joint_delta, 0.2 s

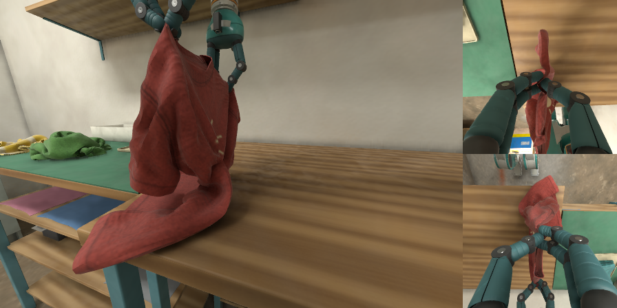R joints 144 15 -66 71 111 -103 -2, 378 172 255, 0 0 -100, -6 100 0, 0, tips 0 -2 141, 12 6 144, -12 -1 142. L joints 126 59 -71 79 -76 104 -45, 569 166 213, -1 0 -100, -10 -99 1, 0, tips 0 9 144, 12 -3 146, -12 -3 146. Torso joints 371. Base. Head 18 14. Camera 182 28 143, 92 29 -24, 30 -95 0

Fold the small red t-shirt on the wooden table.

R515507491491515499492500t500515490i500484492m500491495 L517499486491506498505500t500475485i500520489m500521489 B500500500
